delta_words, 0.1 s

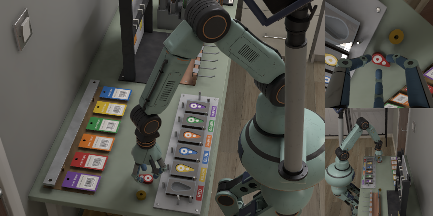R -55 1285 1052, -1 100 0, -98 -1 19, 39, tips 0 -28 146, 24 14 147, -24 14 147. Base. Camera 2121, 0 68 73, 100 0 0

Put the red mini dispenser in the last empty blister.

R right 3 up 1 cw 5 open 1t500500500i501500500m500500500 B500500500
